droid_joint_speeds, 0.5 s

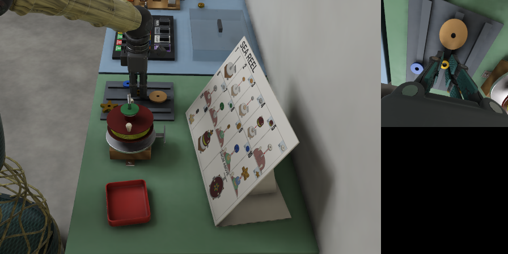R joints 143 -9 56 99 -31 -57 54, 547 276 46, 0 -1 -100, 29 -96 0, 16. Torso joints 417. Camera 926 -758 881, -15 73 -67, 97 25 6

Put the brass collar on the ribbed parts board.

[-0.01, -0.01, -0.01, 0.01, -0.01, 0.03, 0.00, 0.70, 0.000]
